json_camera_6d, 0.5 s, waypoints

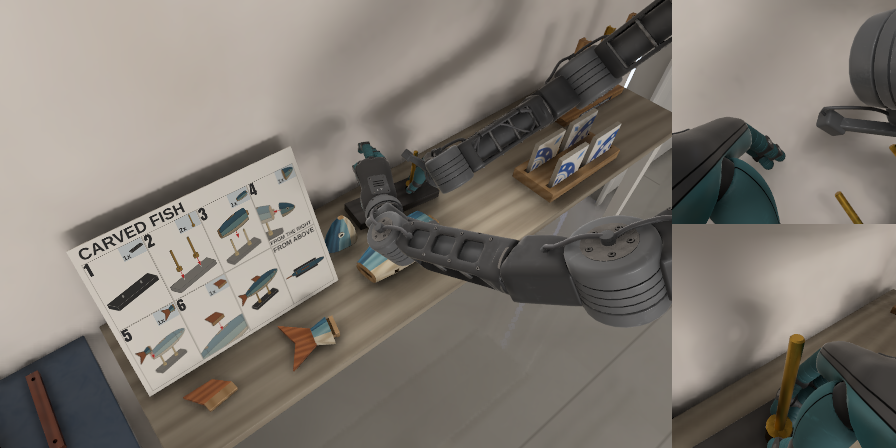R 179 -94 1254, -38 47 80, 44 -67 60, 17, tips 13 31 124, 24 63 125, 6 63 125, -10 40 58. L 68 -90 1069, -15 -5 99, 15 99 7, 96, tips 15 12 123, 24 -106 124, 6 -106 125, -10 -40 66. Base. Camera 1716, 0 -66 -75
{"right": {"position": [0.179, -0.094, 1.254], "rotation": [-0.814, -0.579, -0.052, 0.439, -0.669, 0.600], "gripper": 0.017, "thumb": [0.013, 0.031, 0.124], "index": [0.024, 0.063, 0.125], "middle": [0.006, 0.063, 0.125], "ring": [-0.010, 0.040, 0.058]}, "left": {"position": [0.068, -0.090, 1.069], "rotation": [0.977, -0.155, 0.145, 0.146, 0.987, 0.073], "gripper": 0.096, "thumb": [0.015, 0.012, 0.123], "index": [0.024, -0.106, 0.124], "middle": [0.006, -0.106, 0.125], "ring": [-0.010, -0.040, 0.066]}, "base": [0.000, 0.000, 0.000]}

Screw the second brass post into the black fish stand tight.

{"right": {"position": [0.178, -0.096, 1.256], "rotation": [-0.832, -0.013, -0.555, -0.395, -0.689, 0.608], "gripper": 0.033, "thumb": [0.014, 0.023, 0.124], "index": [0.024, 0.071, 0.125], "middle": [0.007, 0.071, 0.125], "ring": [-0.010, 0.041, 0.065]}, "left": {"position": [0.070, -0.091, 1.070], "rotation": [0.977, -0.156, 0.144, 0.146, 0.986, 0.074], "gripper": 0.096, "thumb": [0.015, 0.012, 0.123], "index": [0.024, -0.106, 0.124], "middle": [0.006, -0.107, 0.125], "ring": [-0.010, -0.040, 0.066]}, "base": [0.000, 0.000, 0.000]}
